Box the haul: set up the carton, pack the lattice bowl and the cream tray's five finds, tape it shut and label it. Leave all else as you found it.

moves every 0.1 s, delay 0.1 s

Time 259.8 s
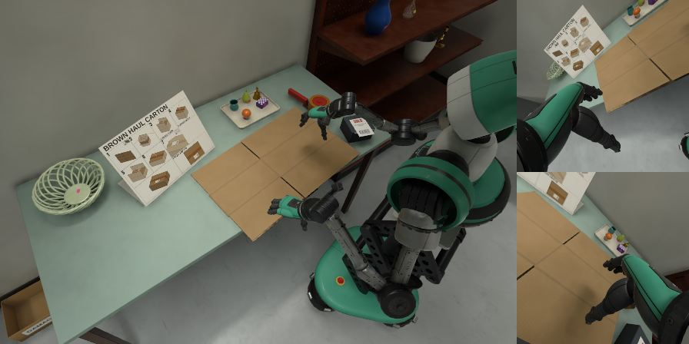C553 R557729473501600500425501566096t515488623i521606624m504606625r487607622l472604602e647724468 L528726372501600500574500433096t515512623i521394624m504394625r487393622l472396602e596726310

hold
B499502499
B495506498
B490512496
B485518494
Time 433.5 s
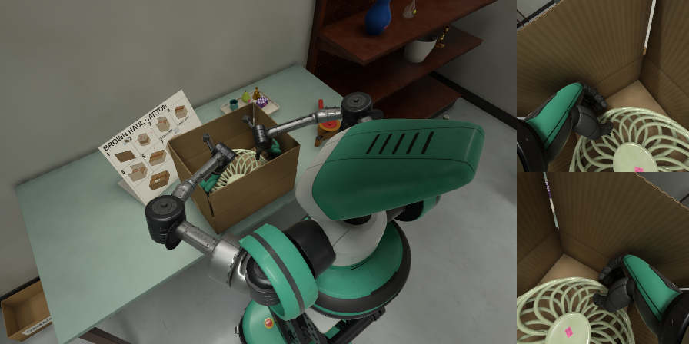C553 R505747454470595503576522561030t515524624i521570625m504569626r487569621l472572609e580669438 L453748418508595531582476552031t515476624i521430625m504430626r487429621l473428610e443672340

hold
R499477500e502486501 L502477500e498487499
R498454498e503476501 L503454501e496477497
R497438498e505471501 L504438502e497471497
R497440496e503474500 L504439501t500503500i500497500m500497500r500497500l500497500e498475496
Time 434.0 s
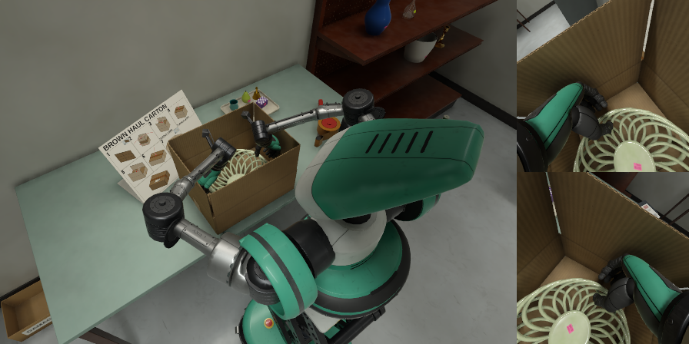C553 R504736454470595503576522561032t515524624i521570625m504571625r487570621l472572609e581662438 L453736419508595531582476552031t515476624i521430625m504430626r487429621l473428610e442665339

R496439497m500499500e502474499 L503439501t500506500i500494500m500494500r500495500l500494500e499475496
R497440498m500498500e502475498 L501440500t500502500i500498500m500498500r500498500l500498499e500476497
R499440500e502475497 L499440499t500506500i500494500m500494500r500494500l500494499e501474497
R501442501500499499500e503476496 L498441498499501500500t500502500i500498500m500498500r500498500l500498500e502475497
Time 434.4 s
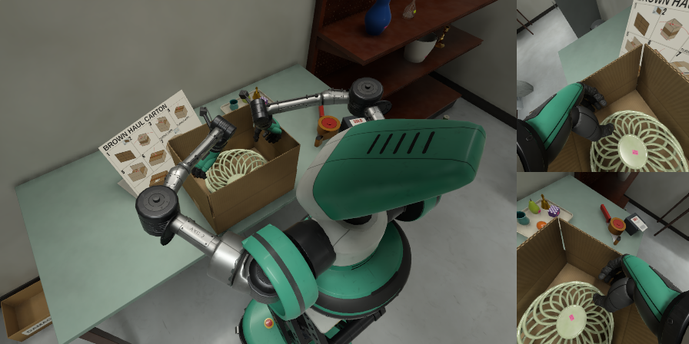C553 R503715453470595503576522561031t515524624i521570625m504571625r487570621l472572609e582654437 L454715419508595532582476552039t515480625i521426625m504426626r487426621l473424609e442658338

R503447502501494498500e504477496 L497447497499506501500t500507500i500493500m500493500r500493500l500495500e502474494
R504456503502486496500e507475495 L496456497498514503500t500511500i500489500m500489500r500489500l500490500e502472491
R505469505503475494500e514475495 L493469496495525506500t500515500i500485500m500486500r500485500l500486498e499476486
R507480507504467492500e519482497 L491480495493533508500e496485483
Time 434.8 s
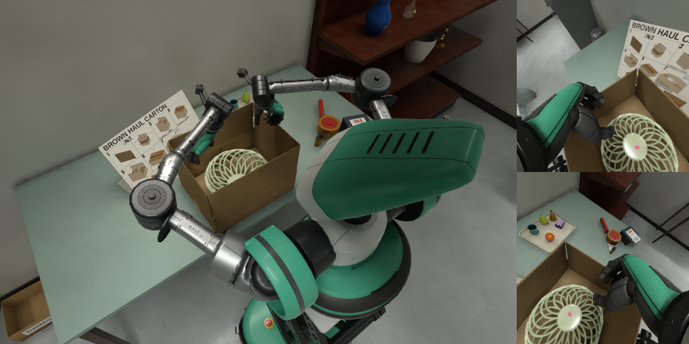C553 R504694454472596502571519568031t515524624i521570625m504570625r487570621l472572609e584645436 L453694418509595529586478545054t515487625i521418625m504418626r487418621l473416609e443647336

R508486508505462490500e523490499 L490487494492538509500e492492478
R508487508506460489500e525495500 L490488494493540510500e491495476
R508487507506459489500e526497500 L490487494493540510500e491496474
R509488506506460490500e527503501 L491488494493540509500e491501474
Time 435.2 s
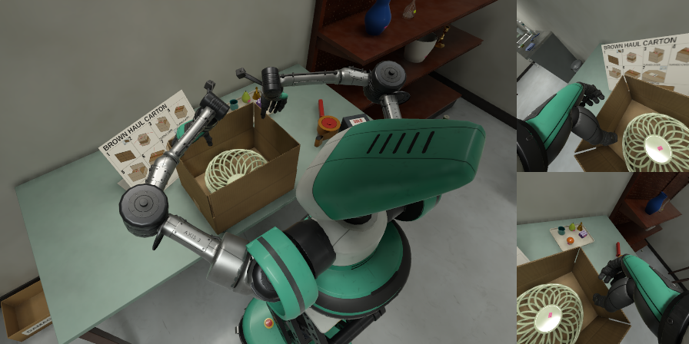C553 R507687457485599496532508595031t515524624i521570625m504570625r487570621l472572609e592639435 L449687415509598515600491500075t515498625i521408625m504409626r487407621l473407607e440642328

R508489505505462491500 L492489495493540508500e491505475
R506490505504465493500 L494491495495540508500
R503491503503470495500 L496493497497540506500
R502494501502474497500 L498496498498539504500
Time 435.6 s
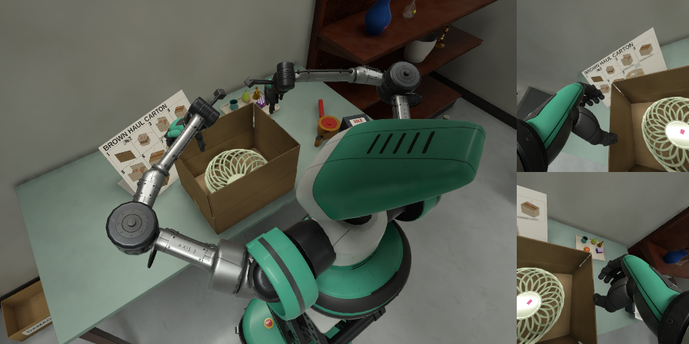C553 R511683459499600499480501598031t515524624i521570625m504570625r487570621l472572609e602640435 L446683413503600503585499447075t515499625i521408625m504409626r487407621l473406607e437644318

R501495499501478499500 L499497499499539502500
R500495500500480500500 L500498500500539501500
R499496499500481500500 L500498500500540500500
R499496500500481500500 L501500501500540500500e498507491
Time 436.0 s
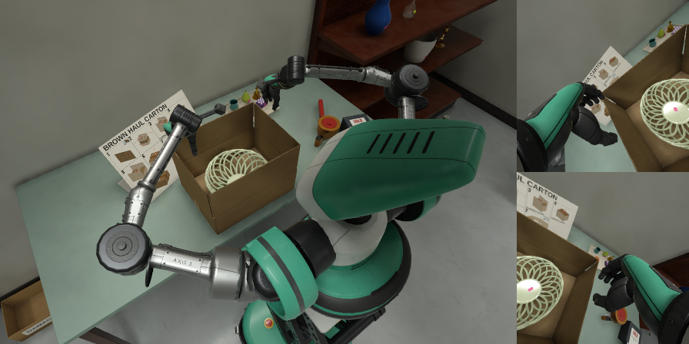C553 R511681459502600501449500586031t515524624i521570625m504570625r487570621l472572609e608643435 L445682413500600500545501411075t515499625i521408625m504409626r487407621l473406607e434648309

R499496499499480500500 L501499501500539500500
R500496500499480500500 L501499501500539500500
R500496500500480500500e507502499 L501499500500539500500
R500497500500482500500 L501499501500537500500
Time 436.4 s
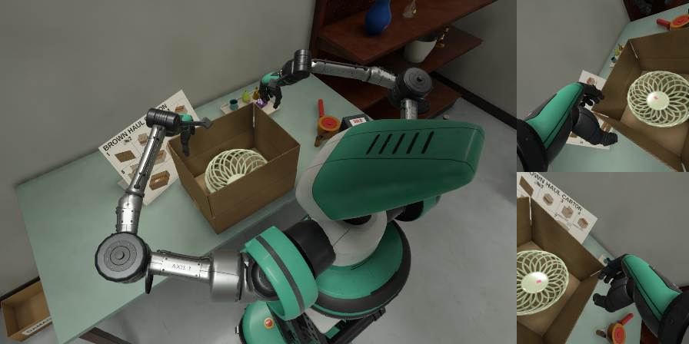C553 R510679459502600500428501569031t515524624i521570625m504570625r487570621l472572609e612645435 L445681413500600500493500400075t515499625i521408625m504409626r487407621l473406607e434651307

R499497499500488500500 L501499500500525500500
hold
L500500499500502500500
hold
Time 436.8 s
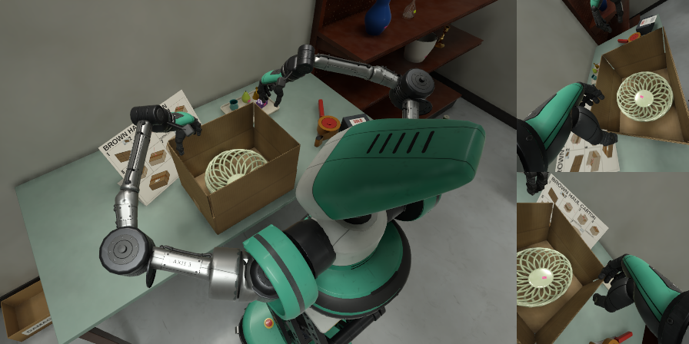C553 R510678459502600501417501556031t515524624i521570625m504570625r487570621l472572609e613646435 L446681413500600501458501409075t515499625i521408625m504409626r487407621l473406607e433654311

hold
B501497501
B503489506
B507477513
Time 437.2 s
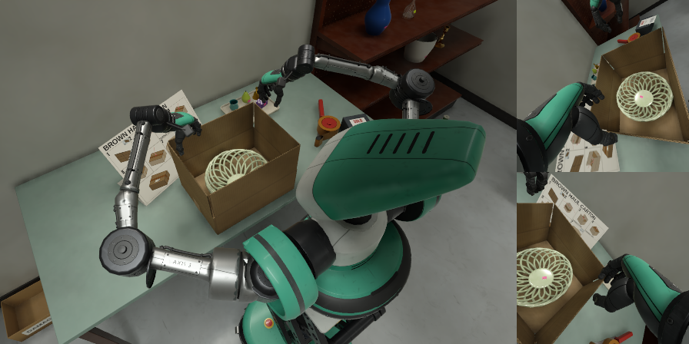C553 R510678459502600501417501556031t515524624i521570625m504570625r487570621l472572609e613646435 L446681413500600501458501409075t515499625i521408625m504409626r487407621l473406607e434654311

B511465520
B515454526
B518445531
B520439535
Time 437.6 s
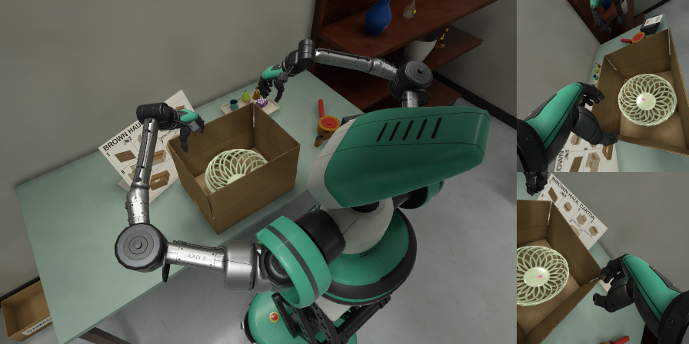C553 R511678466502600501414501552031t515524624i521570625m504570625r487570621l472572609e616646449 L449681417500600501463501407075t515499625i521408625m504409626r487407621l473406607e443654315

L500500502 B521435537
B522434538
B522435538
B521438535
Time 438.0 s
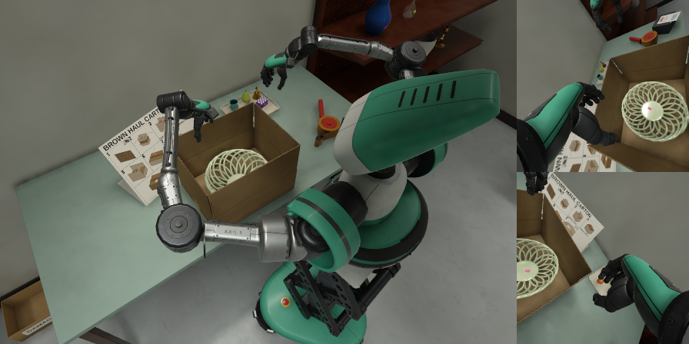C553 R514678484502600501410501543031t515524624i521570625m504570625r487570621l472572609e619646476 L457681429500600501472501404075t515499625i521408625m504409626r487407621l473406607e460654326

B518444532
B515453527
B511464521
B508476513
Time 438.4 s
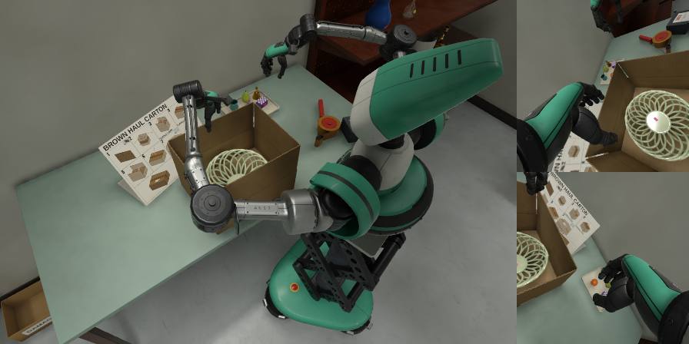C553 R514679500501600501406501534031t515524624i521570625m504570625r487570621l472572609e619646500 L462681440500600500481500402075t515499625i521408625m504409626r487407621l473406607e474654337

B504488506
hold
hold
R500499498
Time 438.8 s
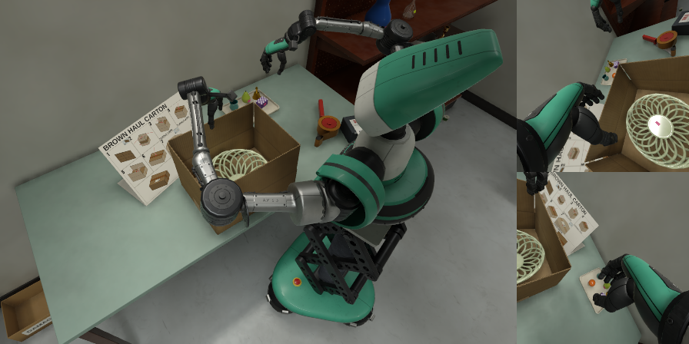C553 R514678504501600501405501532031t515524624i521570625m504570625r487570621l472572609e619646507 L463681443500600501483501401075t515499625i521408625m504409626r487407621l473406607e478654340

hold
hold
hold
hold
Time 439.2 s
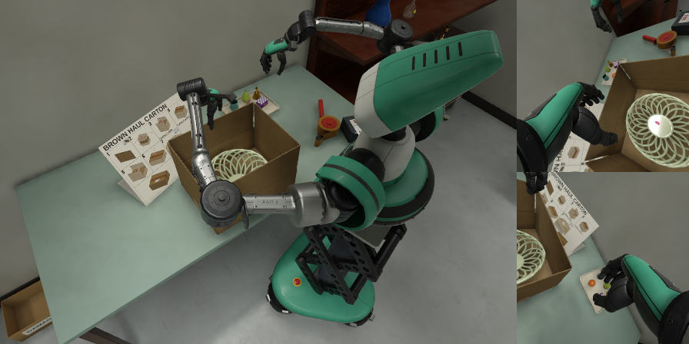C553 R514678503501600501405501532031t515524624i521570625m504570625r487570621l472572609e619646507 L463681442500600501483501401075t515499625i521408625m504409626r487407621l473406607e478654340

hold
hold
hold
Ri500501501
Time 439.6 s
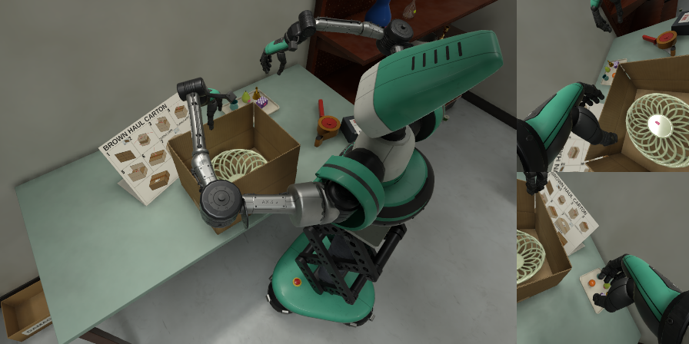C553 R514678503502600501405501532031t515524624i521570625m504570625r487570621l472572609e619646507 L463681442500600501483501401075t515499625i521408625m504409626r487407621l473406607e478654340

Rt500493501i500509502m500505501r501496499l500499500
Rt500480502i501522502m501516502r502481487l503488497
Rt500471500i502527500m502528501r502473470l506471482
Rt500472498i502523498m502530499r502476455l506470464
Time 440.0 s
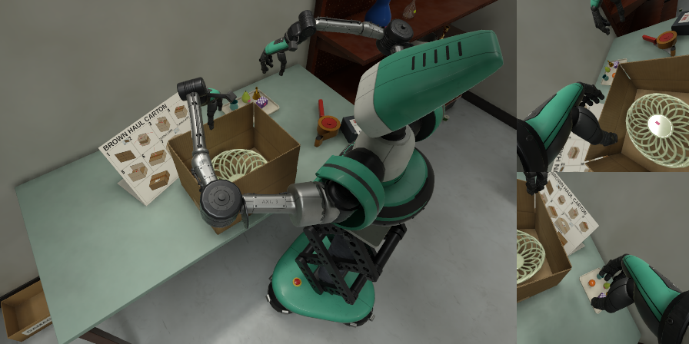C553 R514678503502600501405501532057t515511626i522586628m504580627r489556613l474563607e619646507 L463681442500600501483501401075t515499625i521408625m504409626r487407621l473406607e478654340

Rt500482497i502515497r501491464l506483458
Rr501499478l501497472
Rl500500486
Rr500501497
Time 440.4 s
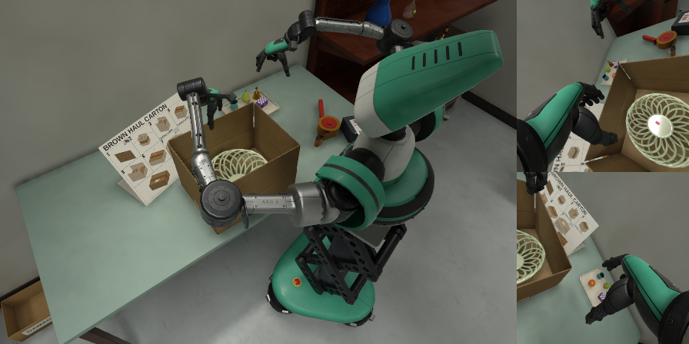C553 R514678503501600501405501532096t515488623i524605624m506606626r490540569l479539563e619646507 L463681442500600501483501401075t515499625i521408625m504409626r487407621l473406607e478654340

R499508504500502500500t500504501i500495501m500496499r500500498l500500498 L497501494500497500500
R496527514500507500500t500505501 L492503482500490500500
R493544523500511500500t500509501i500492501m500496500 L486504470500485500500
R492550527500513501500i500494500m500494500 L484504465500482500500
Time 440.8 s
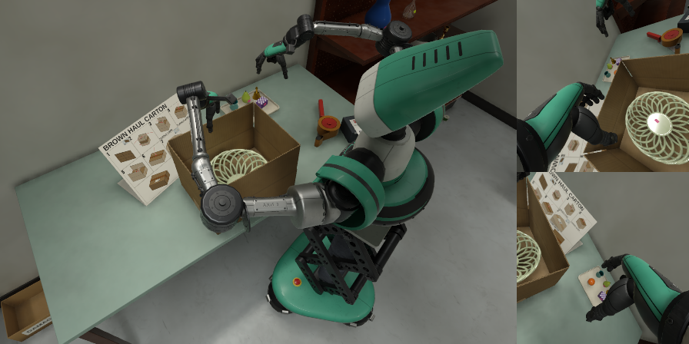C553 R512688508502600501408501540092t515494624i524599625m506602625r490540566l479539560e618649508 L461682436500600501495501400075t515499625i521408625m504409626r487407621l473406607e479655334

R491550527500513501500t500506500i500495500m500490500e492513502 L484504465500482500500
R492550527500513501500t500505500i500495500m500495500 L485505466500482500500e510503470
R492550527500513501500t500505500i500495500m500493500 L484505466500482500500e511502472
R492549527500513501500t500506500i500495500m500495500 L484504467500482500500
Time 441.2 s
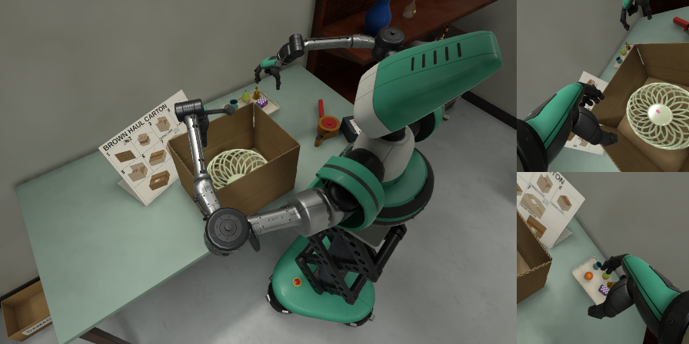C553 R509705517501600500415501553078t515500624i524593625m506594625r490540566l479539560e616653508 L455684424500600501517501401075t515499625i521408625m504409626r487407621l473406607e482656324

R492551527500513501500t500510500i500492500m500490500 L485506466499482500500
R492551527500513501500t500503500i500499500m500497500 L485506466499482499500
R492550527500513501500t501509500i500495500m500496500r500500499l500500499 L484505466500482499500
R492550527500513501500t500501500i500498500l501500500 L484505466500483500500
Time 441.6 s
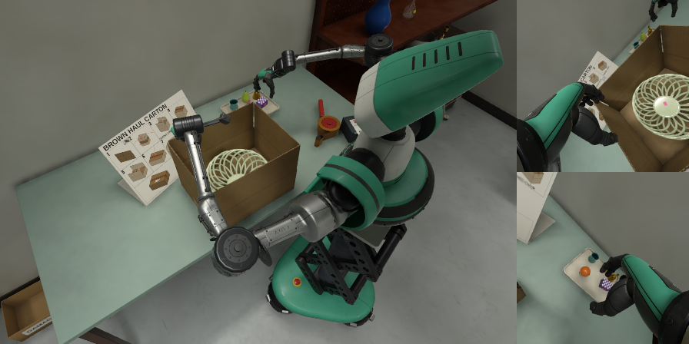C553 R506725528501600499426501568064t515508624i524587625m506586625r490540566l479539560e610660508 L449686410500600500541500409075t515499625i521408625m504409626r487407621l473406607e488658313

R491550527501513501500t500506500i500492500m500493500l501500500 L484505466499483500500
R491551527501513500500t500509500i500489500m500488500l500500501e473522491 L485505466499482500500
R493542522501511501500t500511500i500488500m500488500e474518492 L487504472500485500500
R496523512t500510500i500493500m500494500 L493502484500492500500
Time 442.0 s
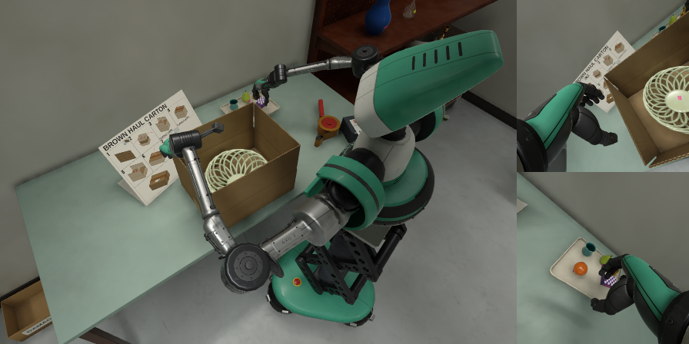C553 R503747539501600499440501580041t515519624i524575625m506574625r490540566l479539560e597670505 L442688396500600500563500423075t515499625i521408625m504409626r487407621l473406607e494661303

Rt500509499i499495499m500496499r500500499l500500499
Rt500499500i500498500m500499500r500500501l501500500
R501499500500500500500t500499500i500499500r500500501
Rt501511497i500494499m500494498r500500499l500500499
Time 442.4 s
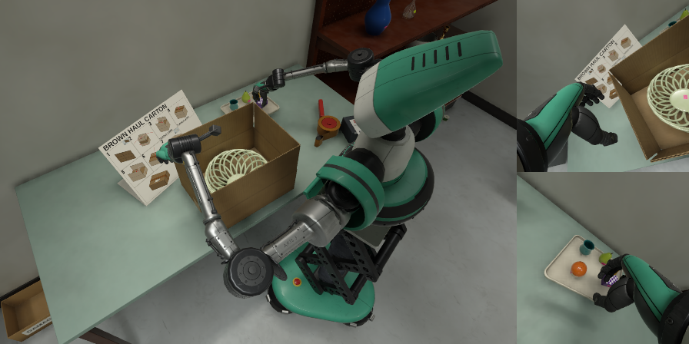C553 R503749540500600500442500581033t515524624i523571625m506571625r490540566l479539560e596671505 L442689395500600500565500424075t515499625i521408625m504409626r487407621l473406607e495661303

Rt500501500i500499500m500499500r499500500l499500500
Rt500505500i500497500m500498500l500500499
Rt499495502i500502501m500501502r500500501l500500501
R499500501t500497501
hold
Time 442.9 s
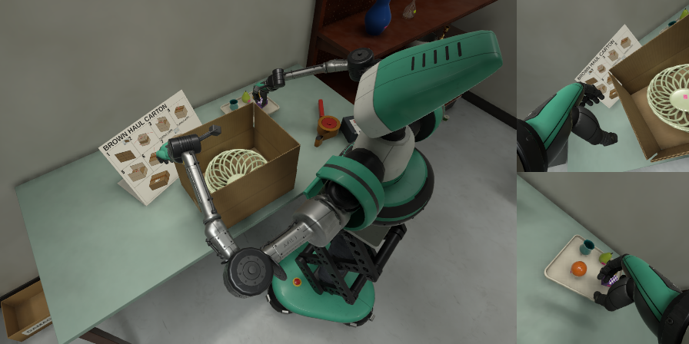C553 R503749540500600500442500581027t515527624i523568625m506569625r490540566l478539560e596671505 L442689395500600500565500424075t515499625i521408625m504409626r487407621l473406607e495661303

hold
hold
R501518499500499500500
R503536499500498499500i500499500
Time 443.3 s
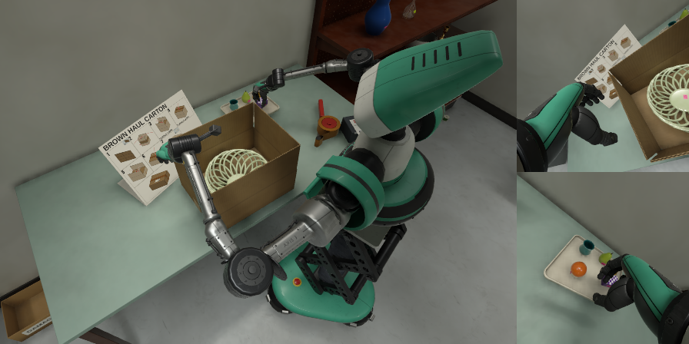C553 R502749541500600500442500581029t515525625i523569626m506569626r490540566l478539560e596671505 L442689395500600500565500424075t515499625i521408625m504409626r487407621l473406607e495661303

R505548499500498499500
R504544500501498500500
R502536499t500501500
R501525499
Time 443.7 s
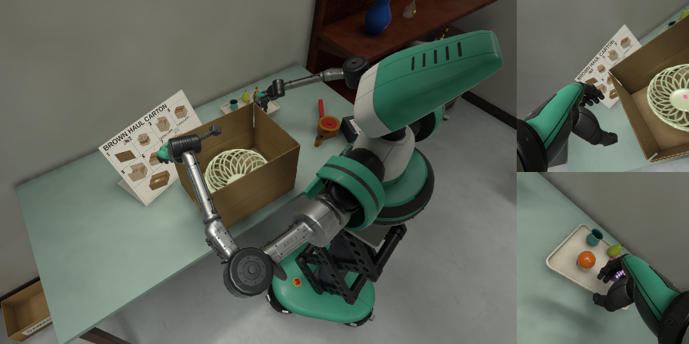C553 R504765540501600500440500580029t515525625i523568626m506569626r490540566l478539560e594679502 L442689395500600500565500424075t515499625i521408625m504409626r487407621l473406607e495661303

R500519499e492508494
R500517500t500503500i500497500m500496500
R499512501t500506500i500495500m500494500
R499505502i500494500m500494500
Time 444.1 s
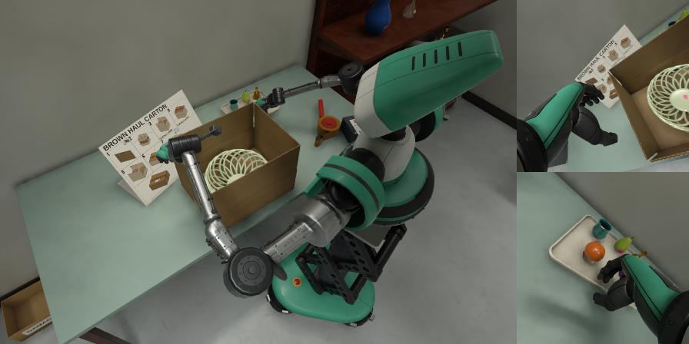C553 R504774540501600501439500579027t515526625i523568626m506568626r490540566l478539560e591684500 L442688395500600500565500424075t515499625i521408625m504409626r487407621l473406607e495661303

R500504501t500505500i500495500m501495500
Rt500505500i500494500m500495500
Rt500505500i500494500m500494500
R503505498499499499500t500505500i500494500m500495500
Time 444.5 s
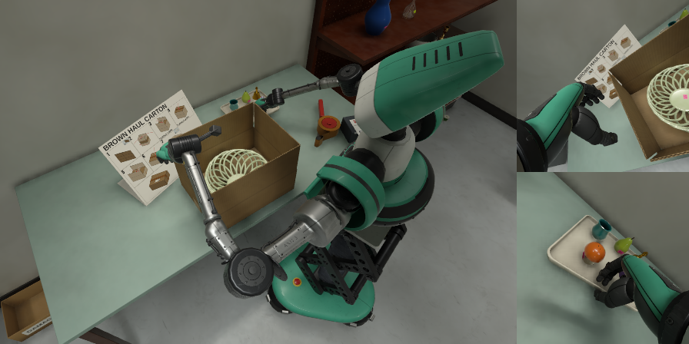C553 R503774541500600501439499579014t515533625i524562626m506561625r490540566l478539560e590684499 L442689394500600500565500424075t515499625i521408625m504409626r487407621l473406607e495661303

R508505495499498499500t500500499i500492499m500494499
R515505493500497499500i500492499m500494500
R522505492500497499500i500492499m500495500
R528505489499496499500t501515496i498493497m500494497r500500499l501500499
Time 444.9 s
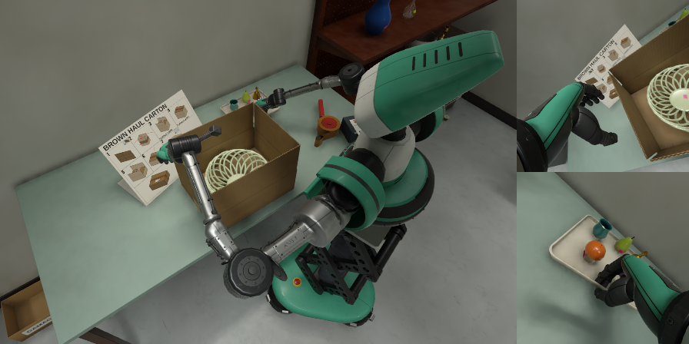C553 R506774540499600502437498578005t515534624i524554626m506554626r490540566l478539560e595683502 L442689394500600500565500424075t515499625i521408625m504409626r487407621l473406607e495661303

R532505485498496499500t503529489i497489494m499490493r500500497l501500497
R533504482499496499500t504536482i496485491m498486490e534493510
R529504479t504532483i496483491m498484490r500500497l501500497e529494507
R524503477499499499500i497482491m498483489r500500497l501500497e523496505
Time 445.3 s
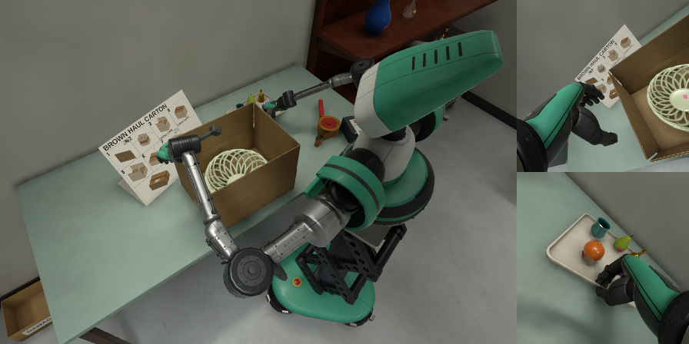C553 R516774535499600501433499575000t515540623i522553625m507553625r490540564l479539558e605681505 L442689394500600500565500424075t515499625i521408625m504409626r487407621l473406607e495661303

R519503474499501499500t506532483m498483490r500500497e518498503
R518503472499502499500t505531484m498483490r500500497l500500498
R517504471499502499500i495484492r500500497l500500498
R517504471499502499500
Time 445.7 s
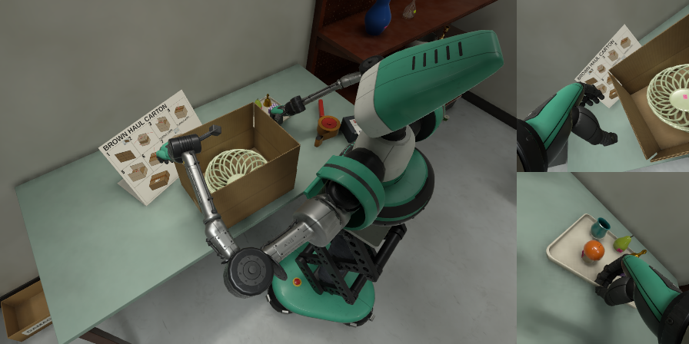C553 R524774526499600501434499575000t516540623i525552624m506553624r490540560l479539555e613680507 L442689395500600500565500424075t515499625i521408625m504409626r487407621l473406607e495661303

R517504470499502499500t502532483i494485493r500501498l500501498
R516504471499502499500t501526488i493489495m498488493
R511504480t501509497i498496499m499495498r500500501l500500501
R506504491t502499501i502500500m500499500
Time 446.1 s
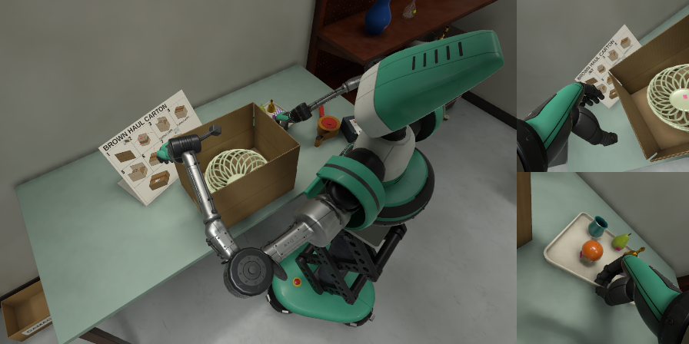C553 R529774515499600501436499577000t515540623i524552625m507553624r490540558l479540552e618681507 L442689394500600500565500424075t515499625i521408625m504409626r487407621l473406607e495661303

Rt502498500i503501499m501500499
R502504498t501498499i502502499m500501499
Rt500498500i502502500m500502500
Rt500495500i501507501m500507501r500500501l500500501
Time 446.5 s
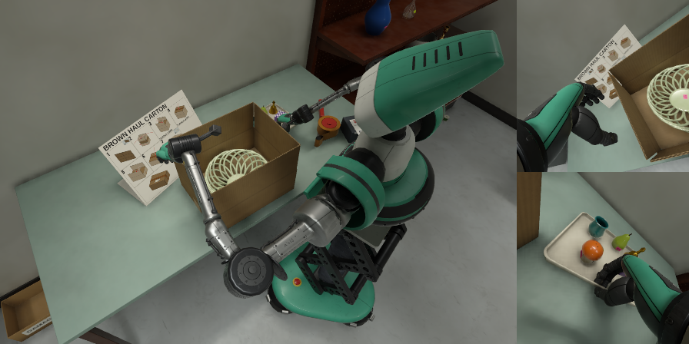C553 R531774513500600501437499577003t517537623i527553624m507555624r491540559l479540554e619681507 L442689395500600500565500424075t515499625i521408625m504409626r487407621l473406607e495661303

Rt499490501i500515501m500514501r500500502l501499502
Ri498518501m500515501l501499503
Rt499494500i498517501m499514501r500500502
Rt499498500i497512502m499510502r500500502l500500502
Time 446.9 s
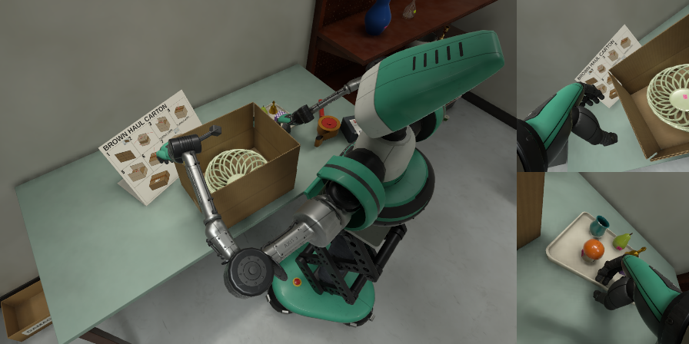C553 R531774512500600500436500577021t516528624i526563624m507565624r491540561l479539556e619682507 L442688394500600500565500424075t515499625i521408625m504409626r487407621l473406607e495661303

Ri496508502r500500502l500500502
Rr500500502
R501502501i498504501m500502501r500500502l500500502
R501499501i499502501m501501501
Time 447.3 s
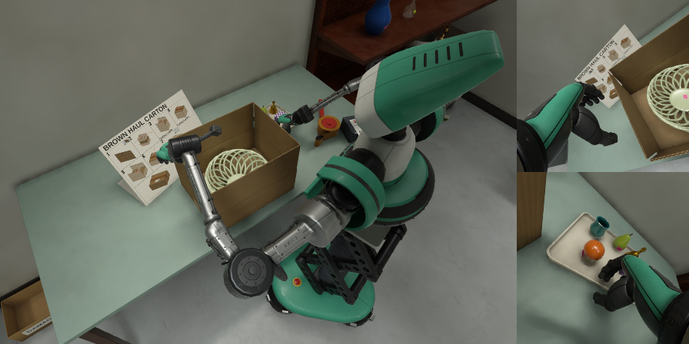C553 R531774512499600500436499577031t515526624i522572625m506572625r491540564l479539558e619681507 L442689394500600500565500424075t515499625i521408625m504409626r487407621l473406607e495661303

R502489501i499501501m501500501r499500502e502492502
R501477501i500499501m501498501r499501501e506486503
R500465501i502495500m500496500e510482504
R500458500i503495499m500495499e512482503
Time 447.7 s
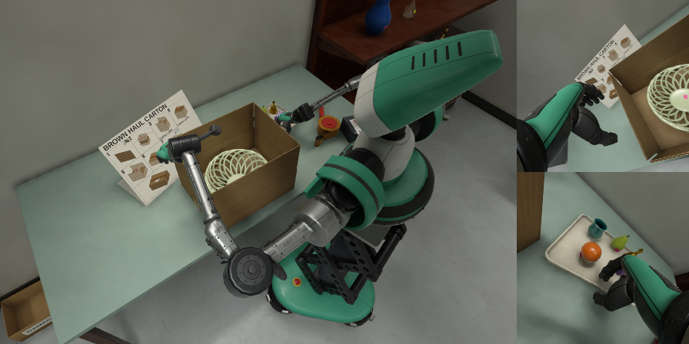C553 R531770513500600500436500577032t515526624i521573626m507572626r490540566l479539559e620679508 L442689395500600500565500424075t515499625i521408625m504409626r487407621l473406607e495661303

R501453499i502496499e513483502
R500453499e512483501
R500470500e508488501
R500488501
